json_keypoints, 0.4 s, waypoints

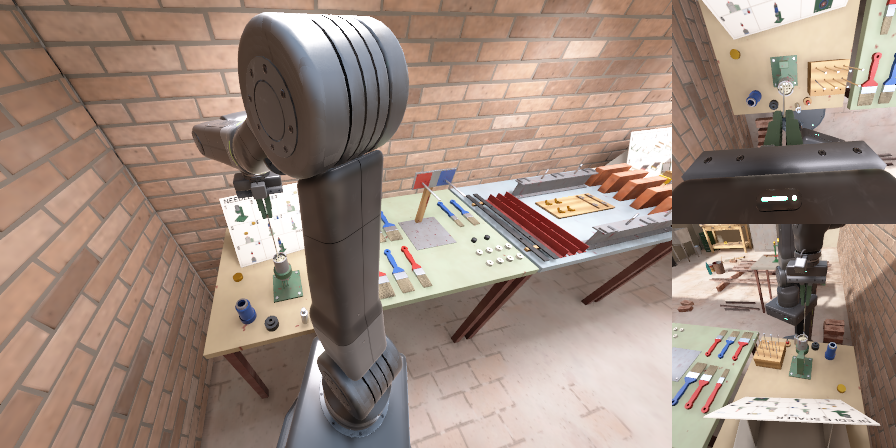R 361 299 377, 0 0 -100, 42 -91 0, 5. Base. Camera -87 17 768, 74 14 -66, 19 -98 0
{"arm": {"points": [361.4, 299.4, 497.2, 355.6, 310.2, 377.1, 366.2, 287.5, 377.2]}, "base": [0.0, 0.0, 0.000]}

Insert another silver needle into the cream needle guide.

{"arm": {"points": [362.2, 299.4, 490.3, 357.5, 308.0, 370.3, 366.0, 289.9, 370.3]}, "base": [-0.1, -0.2, 0.000]}
